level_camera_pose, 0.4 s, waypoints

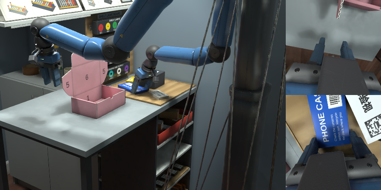R -3 602 1784, -27 91 31, 76 1 65, 79. L -355 456 1426, 9 99 13, 87 -2 -50, 41. Base. Camera 627, 1 33 94, 100 -2 0
R499650696473591531576501565079 L411614606509599513587498450041 B500500500

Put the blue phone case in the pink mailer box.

R499649695473591530575501566075 L411614607 B501500500
